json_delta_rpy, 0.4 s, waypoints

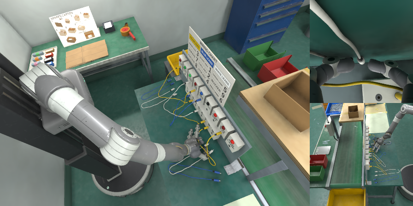R 604 -387 762, 75 -6 -66, 18 98 11, 22, tips 0 -24 158, 30 125 157, 0 21 160, -30 126 156. Base. Camera 287 -576 1781, 17 53 -83, 87 -48 -13

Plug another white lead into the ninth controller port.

{"arm": {"position": {"x": 1.6, "y": 1.0, "z": -5.0}, "rotation": {"roll": 0.4, "pitch": 0.2, "yaw": -0.1}, "grip": 0.07, "thumb": {"thumb_x": 0.0, "thumb_y": 3.9, "thumb_z": 0.0}, "index": {"index_x": 0.0, "index_y": -0.7, "index_z": 0.4}, "middle": {"middle_x": 0.0, "middle_y": -7.8, "middle_z": 0.0}, "ring": {"ring_x": 0.0, "ring_y": -0.9, "ring_z": 0.9}}, "base": {"forward": 0.1, "left": 0.0, "turn_left": 0.0}}
